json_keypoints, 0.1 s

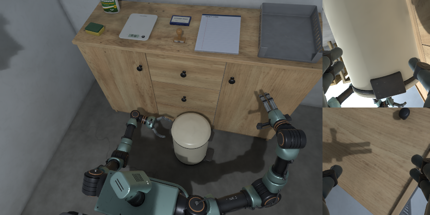R 553 -470 729, 85 20 -49, 35 48 80, 105, tips 0 -62 146, 12 60 147, -12 60 147. L 572 45 264, -7 -96 -26, 92 -16 35, 100, tips 0 59 145, 12 -58 147, -12 -58 147. Camera -44 -228 1568, 50 23 -84, 26 -96 -10
{"right": {"points": [450.5, -494.2, 787.5, 530.8, -500.4, 678.8, 574.4, -440.5, 779.3], "thumb": [0.0, -61.6, 145.9], "index": [11.5, 60.3, 146.9], "middle": [-11.5, 60.4, 146.9]}, "left": {"points": [579.9, 160.7, 294.8, 627.0, 35.5, 284.9, 516.2, 54.4, 243.4], "thumb": [0.0, 58.9, 145.5], "index": [11.5, -58.1, 146.7], "middle": [-11.5, -58.1, 146.7]}}

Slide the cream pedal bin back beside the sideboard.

{"right": {"points": [450.5, -494.1, 787.5, 530.7, -500.6, 678.5, 574.5, -440.2, 779.7], "thumb": [0.0, -62.7, 145.8], "index": [11.5, 60.7, 146.8], "middle": [-11.5, 61.3, 146.7]}, "left": {"points": [571.8, 139.9, 304.9, 622.9, 15.9, 301.4, 509.6, 28.1, 264.5], "thumb": [0.0, 59.0, 145.4], "index": [11.5, -58.1, 146.1], "middle": [-11.5, -58.1, 146.1]}}
